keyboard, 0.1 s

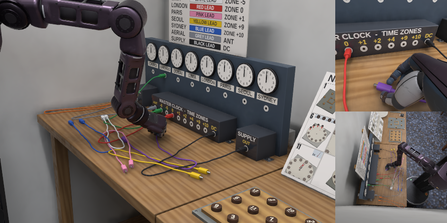R -38 478 1267, -2 78 63, 100 1 2, 7, tips 13 25 103, 13 53 105, 6 36 62, -8 34 55, -18 33 50. Base. Camera 492, 0 31 95, 100 0 0

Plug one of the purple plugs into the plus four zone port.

> z5
